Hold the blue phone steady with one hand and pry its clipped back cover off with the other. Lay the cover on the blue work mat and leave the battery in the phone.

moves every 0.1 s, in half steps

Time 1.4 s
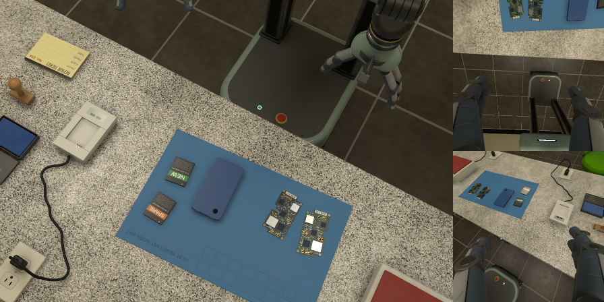C565 R470717439500573432400500501126t500425646i512574647m488574647e487681497 L576711386500600500414500550126t500575645i512426647m488426647e583661408

R500498500t500501500i500499500m500499500 L500498500t500499500i500501500m500501500
R497500483t500512500i500488500m500488500 L492510494496498500500t500488500i500512500m500512500
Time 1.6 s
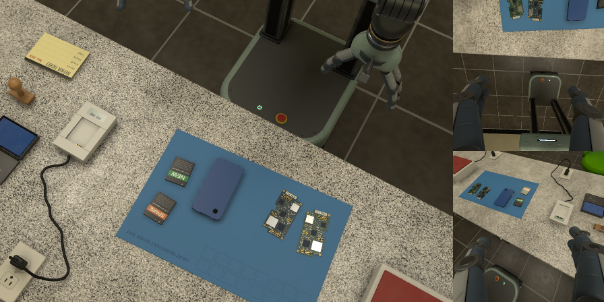C565 R470717439500573432400500501126t500426646i512573647m488573647e487681497 L576711386500600500414500550126t500574646i512427647m488427647e583661408

R493504457498502499500 L483528484487494499500
R488510420496506500500t500511499i500489499m500489499 L467552470477490497500t500489500i500511500m500511500
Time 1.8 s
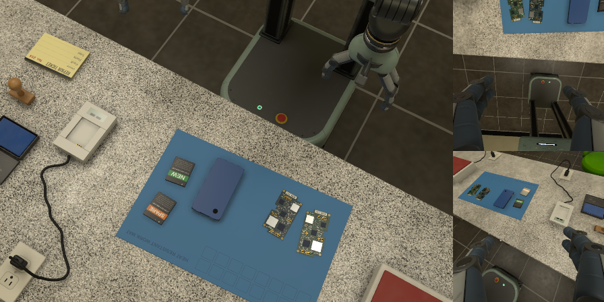C565 R470717437499573432400500501113t500434646i512564647m488564647e487681495 L575713385500600498413501549114t500566646i512435647m488435647e582662408

R486514389494508499500t500507499i500490499m500490499 L454572460467486496500t500492499i500511499m500511499
R490520366494508499500t500506500i500489500m500489500 L445582456460486497500t500494500i500511500m500511500
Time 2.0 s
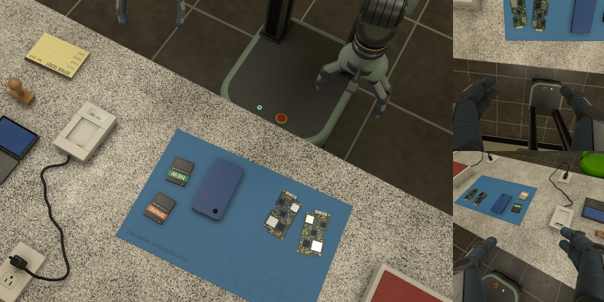C565 R469718427498572430400500503101t500440645i512557646m488557646e486682489 L571720381502599488411507545101t500560646i512442647m488442647e579667409

R495522355492508499500t500506500i500488500m500488500 L439584455454488499500t500494500i500510500m500510500
R502528354491506500500t500506500i500488500m500488500 L437578459453490501500t500494500i500505500m500505500
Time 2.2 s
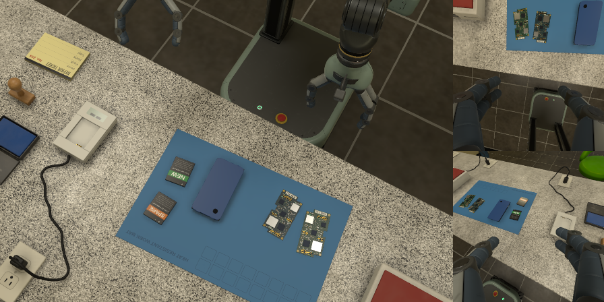C565 R468720415497571429400501505090t500443646i512550647m488550647e485683480 L566726377503597476410513541092t500557646i512448647m488448647e575673412

R509530353491506500500t500507500i500488500m500488500 L433572464453492503500t500495500i500501500m500501500
R515532353491506500500t500508500i500488500m500488500 L429566468453494507500t500497501i500506500m500506500
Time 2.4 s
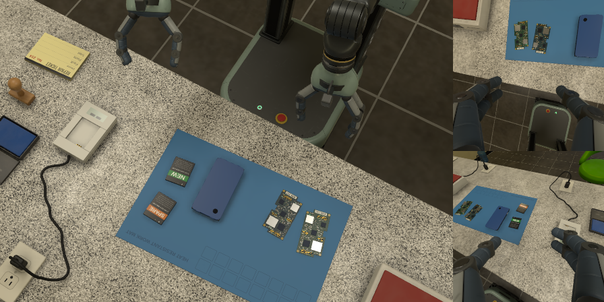C565 R469723404496569428400501507080t500447646i512544647m488544647e485685470 L561732374503593465409517537088t500554646i512449647m488449647e571680416

R524536353489506500500t500509500i500488500m500488500 L426560474452498509500t500499500i500501500m500501500
R531538356489504500500t500509500i500488500m500488500 L423554481453502512500i500501500m500501500
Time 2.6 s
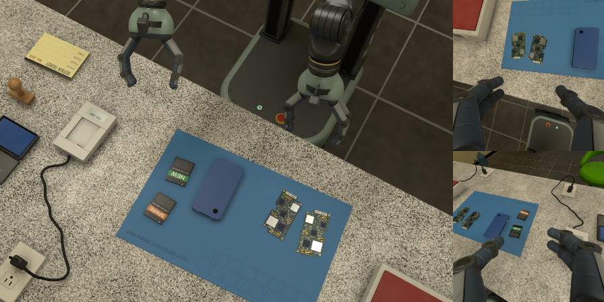C565 R470725392495567426400501508067t500452646i512537647m488537647e486688460 L555737371501588453408520534085t500553646i512451647m488451647e567687420

R537542359489504500500t500509500i500488500m500488500 L420548488452506514500t500490500i500506500m500506500
R544544362489502500500t500509500i500495500m500495500 L414542497455510517500t500498500i500499500m500499500
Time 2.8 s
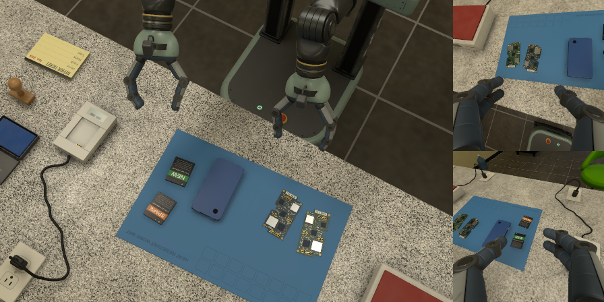C565 R472728384494566425400502509059t500456646i512532647m488532647e488692451 L550740370499583445408520533084t500552646i512452647m488452647e564693425

R550546364489502500500t500511500i500495500m500495500 L409538503457512518500
R556552370489502500500t500512500i500497500m500497500 L406534510461516520500t500503499
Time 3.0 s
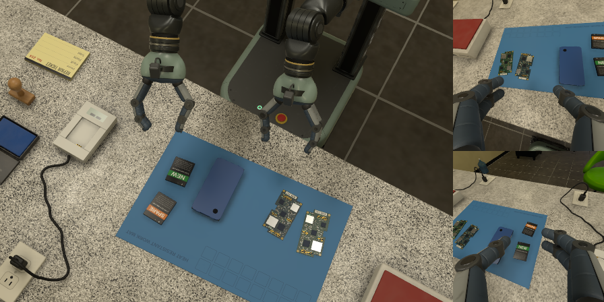C565 R477732370494563423400502509048t500464646i512529647m488529647e490695442 L541744370492574434408520533082t500550646i512451647m488451647e562699430

R561556374489502500500t500508500i500499500m500499500 L403534516462520522500
R567562379489500500500t500506499i500493499m500493499 L397536520463524523500
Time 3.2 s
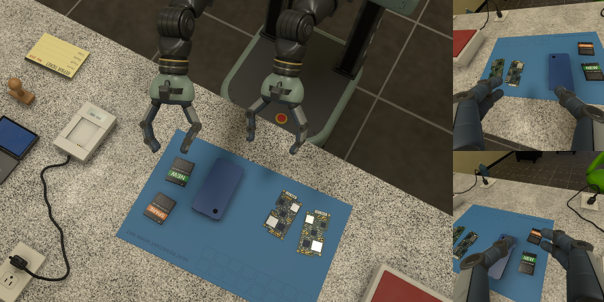C565 R482737360494561421401502510041t500469646i512527647m488527647e494700434 L534746371485566427409518536084t500551645i512451647m488451647e559705434

R568570386489500500500t500504500i500499500m500499500 L392540522467526525500
R566576400489500500500t500507498i500494499m500494499 L395544514472526523500
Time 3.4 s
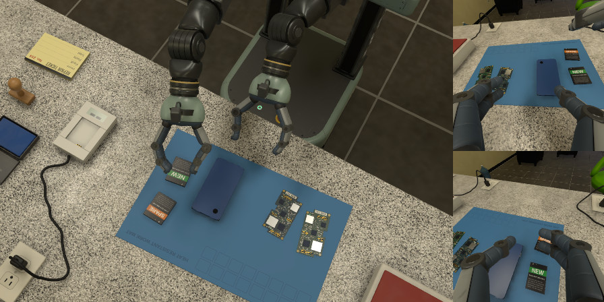C565 R487742351494559419401503510036t500471645i512525646m488525646e498705426 L525749372476558423410516541084t500551645i512451647m488451647e557711438

R556578418492500499500t500500501i500501500m500501500 L408550500480522520500
R543574443t500501500 L429548488487516514500
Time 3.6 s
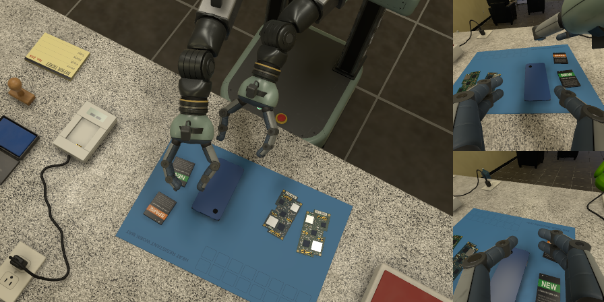C565 R491749345494557418401503510034t500473645i512524646m488524646e502712420 L517753372468553421412514545084t500551645i512451647m488451647e554717439

R529566465t500499501 L453542479
R516548483497500501500 L471530481498506505500
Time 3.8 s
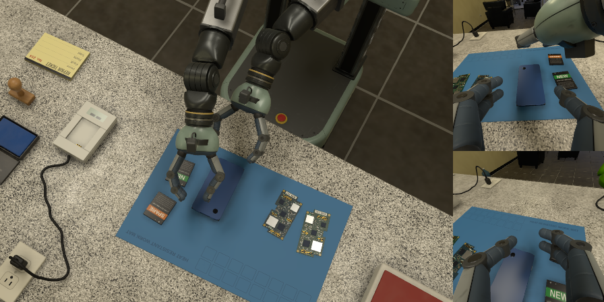C565 R493754342494557418401504510035t500473645i512525646m488525646e504717417 L514756370465550421413513547084t500551645i512451647m488451647e552721437

L486518487499504502500
hold
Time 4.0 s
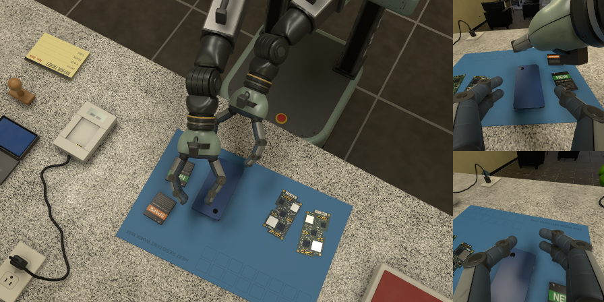C565 R494756342494556417401503510035t500473646i512525646m488525646e505720416 L512758369464550421413512548084t500551645i512451647m488451647e551723436

hold
hold
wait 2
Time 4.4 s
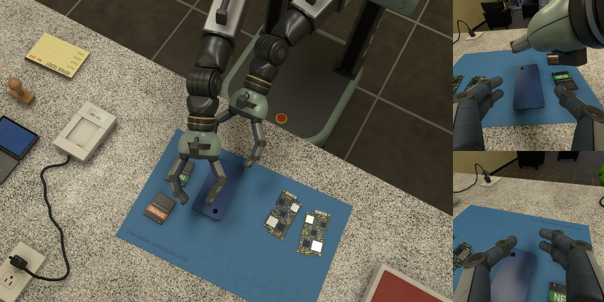C565 R494756342494556417401503510035t500473646i512525646m488525646e505720416 L512758369464550421413513548084t500551645i512451647m488451647e551724435

hold
R499496502 L500496500
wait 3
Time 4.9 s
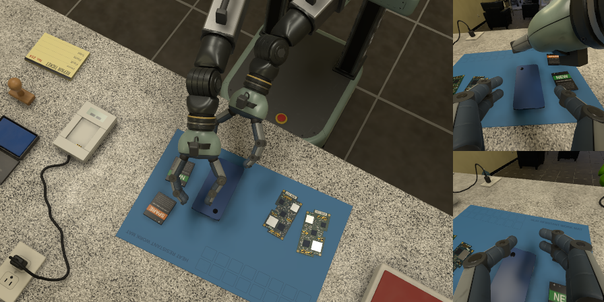C565 R494756342494556417401503510035t500473646i512525646m488525646e505720416 L512758369464550421413513548084t500551645i512451647m488451647e551724435

R509512510501498498500 L503514497t500501500i500498500m500498500
R514528517 L504534495
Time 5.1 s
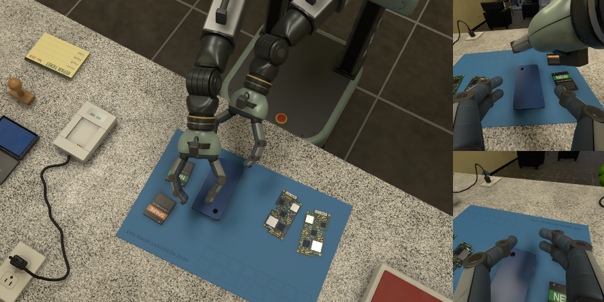C565 R494756342494556417401503509035t500473646i512525646m488525646e505720416 L512758369464550421413513548084t500551645i512450647m488450647e551724435

R516548518 L507552494
R512558512500498500500 L503560497t500501500
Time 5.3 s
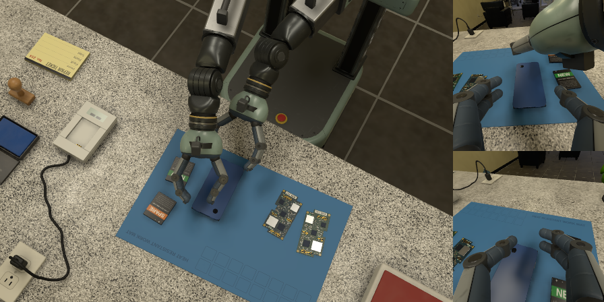C565 R496760344495556418400504509035t500473646i512525646m488525646e506723418 L513762368464550421413513548086t500552645i512449647m488449647e551727435

R506558507 L503556499
R503550503 L500546500
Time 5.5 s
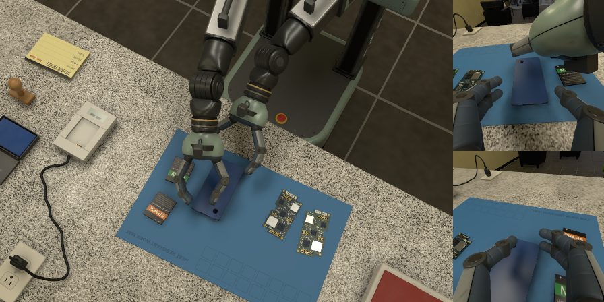C565 R496764344495556418400504508035t500473646i512525646m488525646e506727418 L513767368464550421413512548086t500552645i512449647m488449647e552731435

R501538503 L500534500
R500526500 L500524500
